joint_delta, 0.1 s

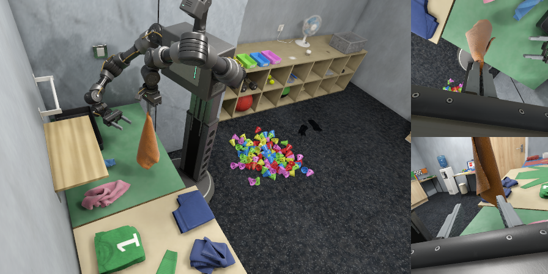R joints 31 40 -55 75 -58 54 6, 413 -157 1010, -14 99 0, 99 14 0, 59. L joints 127 2 -117 121 -51 20 -156, 399 40 1226, 1 0 -100, -4 -100 0, 3. Torso joints 935. Base. Camera 1062 803 2058, -61 -39 -69, -64 75 15

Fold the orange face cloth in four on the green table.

L500500500500500500499497 B500500500
